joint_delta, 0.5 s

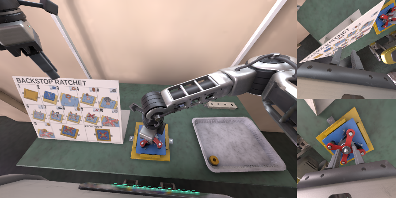R joints 84 13 -106 118 -104 77 37, 276 3 76, 0 0 -100, 94 -34 0, 37. L joints 138 69 -114 117 114 -102 -1, 345 304 331, 0 0 -100, -73 -68 0, 30. Torso joints 473. Base. Head 4 50. Camera 117 5 502, 64 4 -77, 7 -100 0

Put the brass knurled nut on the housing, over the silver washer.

R550584521544550512310500 B500500500 E499500
